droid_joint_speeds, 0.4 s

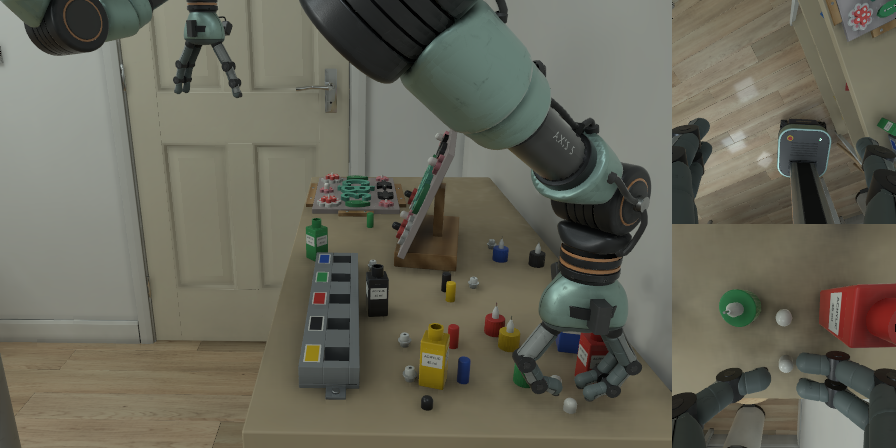R joints -14 47 61 57 -57 33, 272 -602 21, 0 0 -100, 53 -85 0, 19, tips 0 -19 129, 12 18 131, -12 17 130. L joints 35 -7 80 -6 -115 91, 578 187 287, 0 0 -100, 0 -100 0, 126, tips 0 75 145, 12 -74 147, -12 -74 147. Torso joints 930. Base. Camera -338 -659 420, 81 48 -33, 51 -86 0

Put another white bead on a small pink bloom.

[0.09, -0.07, -0.15, -0.04, 0.03, -0.10, 0.85, 0.000, 0.000, 0.000, 0.000, 0.000, 0.000, 0.000, 0.000, 0.000, 0.00, 0.00, 0.00, 0.00, 0.00, 0.00, 0.00, 0.000, 0.000, 0.000, 0.000, 0.000, 0.000, 0.000, 0.000, 0.000, 0.000, 0.000, 0.000, 0.000]
